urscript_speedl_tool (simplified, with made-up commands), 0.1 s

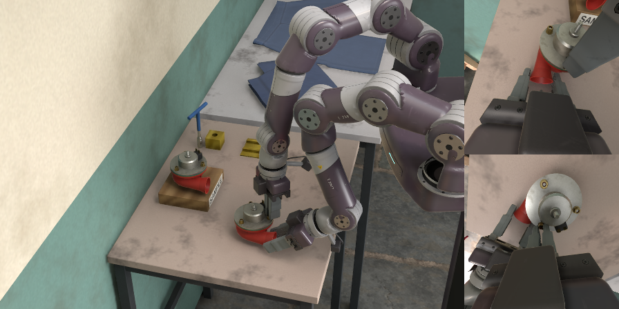R 69 1188 1383, 0 100 -1, -41 1 91, 9. L 69 1242 1337, -74 61 28, 35 1 94, 46. Base. Camera 1269, -2 59 81, 100 3 0

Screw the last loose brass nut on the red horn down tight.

right: speedl(in_tool([0.006, -0.021, 0.001, 0.00, 0.02, 2.13]), a=5)
right: rq_move(255)
left: speedl(in_tool([0.000, 0.000, 0.000, 0.00, 0.00, 0.00]), a=5)
left: rq_move(152)
set_base([0.000, 0.000, 0.00])
